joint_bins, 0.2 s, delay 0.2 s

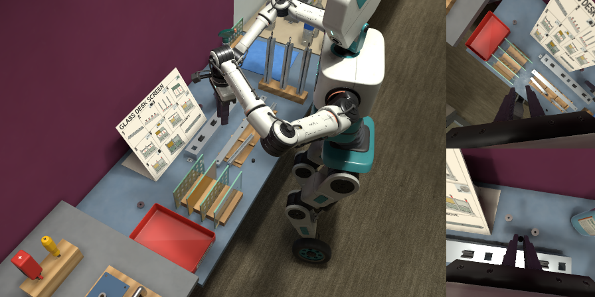R joints 97 23 -124 86 -103 56 -94, 582 -154 816, 33 -9 -94, -26 -97 0, 15. L joints 119 53 -93 95 110 -109 80, 440 290 1119, 0 0 -100, 57 -82 0, 28. Torso joints 354. Base. Camera 192 1218 2108, 16 -62 -77, -97 -25 -1

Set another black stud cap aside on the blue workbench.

128 128 128 128 128 128 128 0 128 128 128 128 128 128 128 56 128 128 128 128
